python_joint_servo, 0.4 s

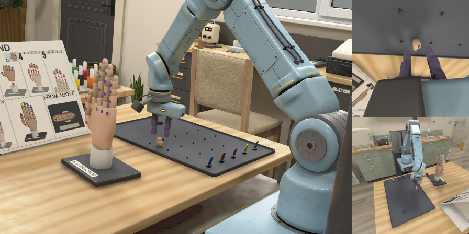R joints 6 42 -7 98 -5 47 46, 592 -96 53, 0 0 -100, -96 -26 -1, 29. Torso joints 502. Base. Camera -269 901 466, 60 -75 -27, -76 -64 10
arm.servo_j([0.102, 0.741, -0.117, 1.703, -0.083, 0.817, 0.804])
arm.gripper.move(0.029)
torso.move(0.502)
base.move(0.000, 0.000, 0.000)

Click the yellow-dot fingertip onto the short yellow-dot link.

arm.servo_j([0.119, 0.786, -0.096, 1.726, -0.067, 0.736, 0.851])
